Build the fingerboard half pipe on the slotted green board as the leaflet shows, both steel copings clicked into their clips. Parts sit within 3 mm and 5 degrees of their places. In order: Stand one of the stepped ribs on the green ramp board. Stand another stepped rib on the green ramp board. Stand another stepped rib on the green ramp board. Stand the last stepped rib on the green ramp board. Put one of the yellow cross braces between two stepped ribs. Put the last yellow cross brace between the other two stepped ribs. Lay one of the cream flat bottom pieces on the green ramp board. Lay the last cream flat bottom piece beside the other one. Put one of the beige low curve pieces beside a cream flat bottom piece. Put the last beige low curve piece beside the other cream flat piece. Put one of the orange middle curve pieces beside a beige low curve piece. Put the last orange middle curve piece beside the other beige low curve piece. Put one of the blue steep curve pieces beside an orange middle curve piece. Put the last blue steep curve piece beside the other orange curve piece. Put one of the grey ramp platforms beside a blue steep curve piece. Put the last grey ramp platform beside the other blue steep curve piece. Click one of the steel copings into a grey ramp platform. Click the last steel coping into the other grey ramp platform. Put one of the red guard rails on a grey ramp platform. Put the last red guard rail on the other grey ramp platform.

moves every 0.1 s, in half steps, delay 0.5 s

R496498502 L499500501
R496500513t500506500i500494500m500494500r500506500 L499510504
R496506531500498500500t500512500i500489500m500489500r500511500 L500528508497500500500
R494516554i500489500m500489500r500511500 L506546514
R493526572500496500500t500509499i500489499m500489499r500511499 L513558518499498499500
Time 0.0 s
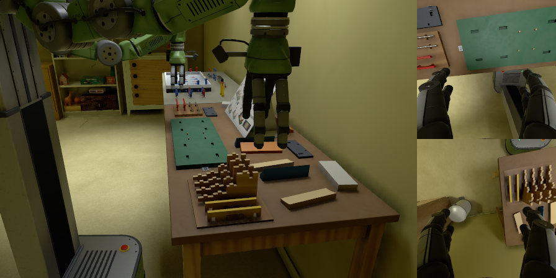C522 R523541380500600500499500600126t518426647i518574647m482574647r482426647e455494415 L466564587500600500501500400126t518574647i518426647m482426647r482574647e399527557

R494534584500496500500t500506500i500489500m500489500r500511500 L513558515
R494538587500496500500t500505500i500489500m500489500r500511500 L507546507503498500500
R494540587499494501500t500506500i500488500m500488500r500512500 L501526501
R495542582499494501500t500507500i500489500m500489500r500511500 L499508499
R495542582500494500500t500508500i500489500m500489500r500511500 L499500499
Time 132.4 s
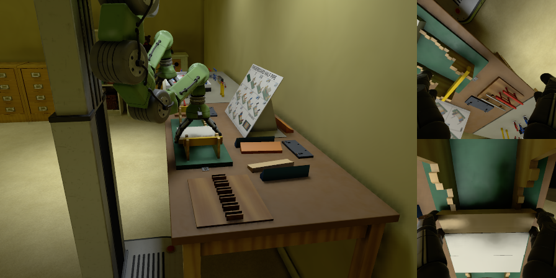C522 R489608529501600499401501485126t518413639i518588638m482586639r482413639e457554460 L453580603505598517425492565126t518596632i518404633m482404632r482596633e431547524

Rt500498498i500501498m500501498r500498498 L531456599532500489500
R499498499t500498498i500502498m500502498r500498498 L534460593535500491500
R500490497t500495496i500505496m500507495r500495496 L527468574528500496500
R501478496t500493494i500507495m500509494r500492495 L518476552518500498500
R510456493t500495495m500507495 L508486527
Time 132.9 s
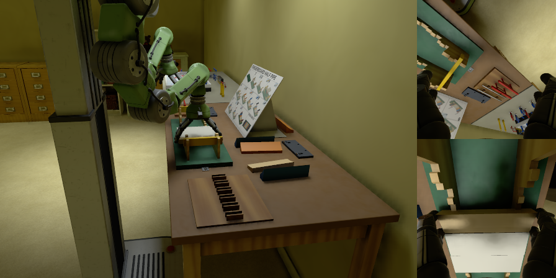C522 R489608529501600499401500485126t518412639i518590638m482588639r482413639e457554460 L455575613508597525424490564126t518596632i518404633m482404632r482596633e433548530

R525434488i500503498 L503496506504500498500
R558426475501498501500m500501499r500499499 L500498497
R588430461500496503500
R606440453500496506500
R612454446500496506500
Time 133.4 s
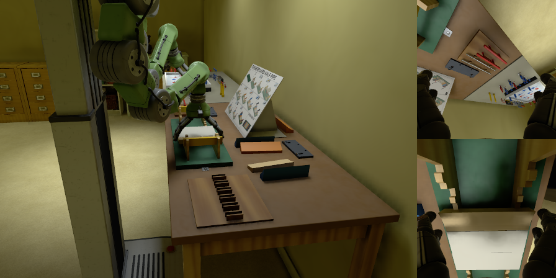C522 R490605529501600499401501485126t518407634i518594634m482593635r482407635e457553460 L462566636513587547423479561126t518596632i518404633m482404632r482596633e437552544

R615470440502494507500
R616486436502492507500
R610508430502492504500e554478501
R603528426500492497500e527488497 Le500504503
R592548421500492492500
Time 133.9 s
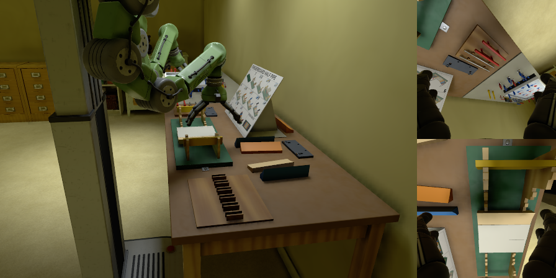C522 R507588521498600501402498483126t518404631i518596633m482596632r482404633e463545462 L463565637514587548423479561126t518596632i518404633m482404632r482596633e437553544

R582562420497492489500
R568570426497494489500
R553572437498494490500
R530556462
R511534485
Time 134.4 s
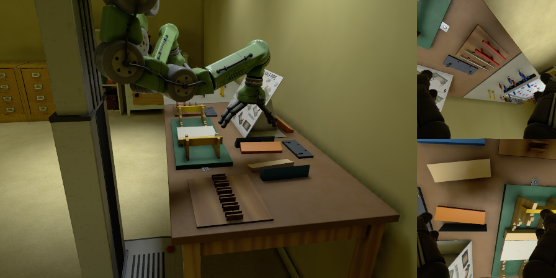C522 R537587504493600502403493476126t518404631i518596633m482596632r482404632e477538463 L463565637514587548423479561126t518596632i518404633m482404632r482596633e437553544

R500516497
R497504500
hold
hold
hold
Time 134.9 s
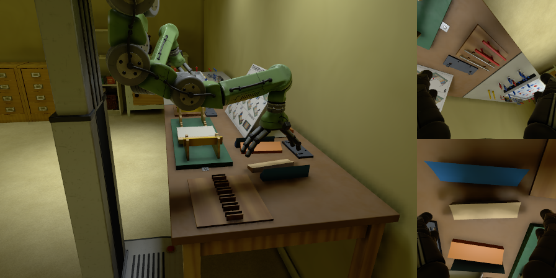C522 R554604487499600500405499470126t518404631i518596633m482596632r482404632e482543459 L463565637514587548423479561126t518596632i518404633m482404632r482596633e437553545

hold
hold
hold
hold
R499510499
R500524500
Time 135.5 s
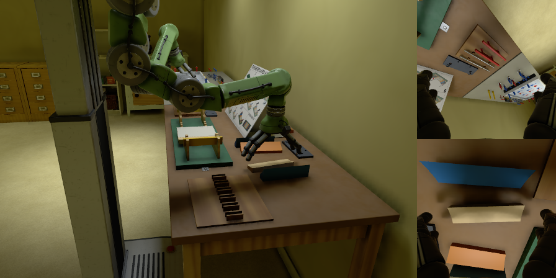C522 R554606487500600500404500470126t518404631i518596633m482596632r482404632e482544459 L463565637514587548423479561126t518596632i518404633m482404632r482596633e437553545

R500532500
R499534499
R499528499
R497520497
R497512497
R499506499
hold
